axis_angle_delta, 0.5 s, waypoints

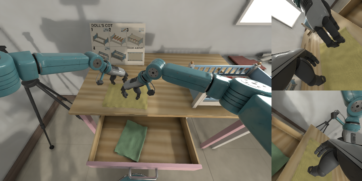R 525 23 855, 0 0 -100, 28 96 0, 46, tips 15 16 124, 21 77 125, 4 77 125. L 639 102 857, 23 10 -97, -39 92 1, 46, tips 15 -17 124, 21 -77 126, 4 -77 125. Base. Head 0 49. Camera 165 0 1313, 66 0 -75, 0 -100 0

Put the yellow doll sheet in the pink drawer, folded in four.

right position: 1.2 3.2 -2.2; rotation: 0.00 -0.02 1.00 12.3; gripper: 4.6; thumb: 0.0 0.0 0.0; index: 0.0 0.0 0.0; middle: 0.0 0.0 0.0
left position: 1.7 -3.5 -2.0; rotation: -0.25 0.34 -0.91 15.3; gripper: 4.6; thumb: 0.0 0.0 0.0; index: 0.0 0.0 0.0; middle: 0.0 0.0 0.0
